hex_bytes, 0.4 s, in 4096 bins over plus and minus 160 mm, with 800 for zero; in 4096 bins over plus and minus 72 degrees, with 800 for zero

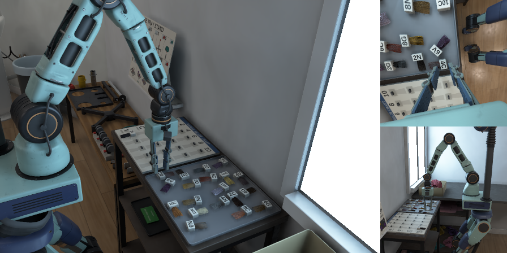R -67 706 991, 0 100 0, -84 0 -55, 31. Base. Camera 760, 3 48 88, 100 -5 0

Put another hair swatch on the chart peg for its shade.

85C809825808801832C61800800800
